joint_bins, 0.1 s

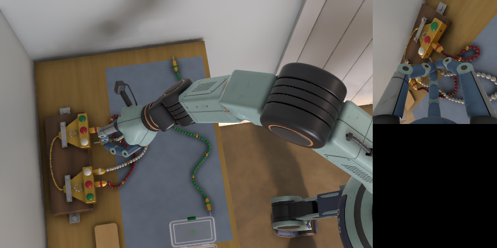R joints 31 37 106 113 30 42, 564 -242 44, 71 4 -71, -71 -3 -71, 1, tips 0 -5 141, 10 2 143, -10 2 143. Torso joints 227. Base. Camera 429 124 1299, -4 -29 -96, -99 10 1

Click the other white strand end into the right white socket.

128 128 126 124 127 132 21 128 127 128 128 128 128 128 128 128 128 128 128 128
